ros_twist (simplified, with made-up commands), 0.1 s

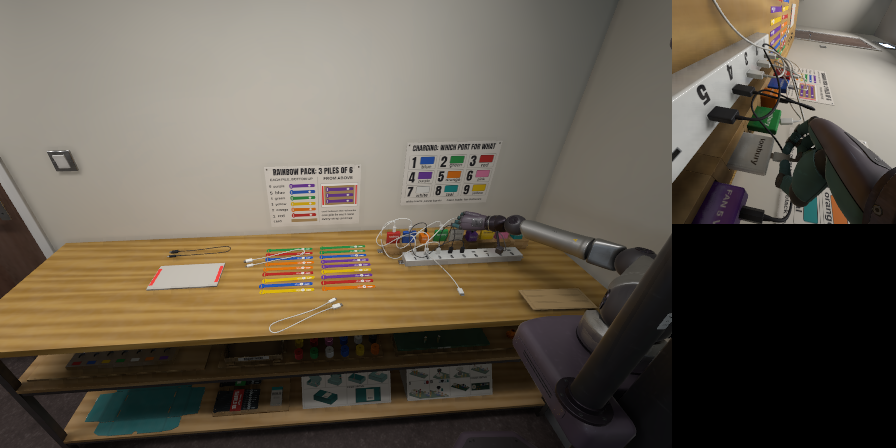R 759 81 119, 86 11 -49, -5 99 14, 1, tips 15 36 105, 18 59 108, 7 45 62, -10 43 56, -22 42 51. Base. Camera -382 621 823, 85 -1 -52, -1 -100 0

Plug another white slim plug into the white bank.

twist: {linear: {x: 0.004, y: 0.013, z: 0.009}, angular: {x: -0.66, y: -0.08, z: 0.00}}
gripper: {position: 0.000}
thumb: {thumb_x: 0.000, thumb_y: 0.000, thumb_z: 0.000}
index: {index_x: 0.000, index_y: 0.000, index_z: 0.000}
middle: {middle_x: 0.000, middle_y: 0.000, middle_z: 0.000}
ring: {ring_x: 0.000, ring_y: 0.000, ring_z: 0.000}
little: {little_x: 0.000, little_y: 0.000, little_z: 0.000}
cmd_vel: {linear: {x: 0.000, y: 0.000}, angular: {z: 0.00}}
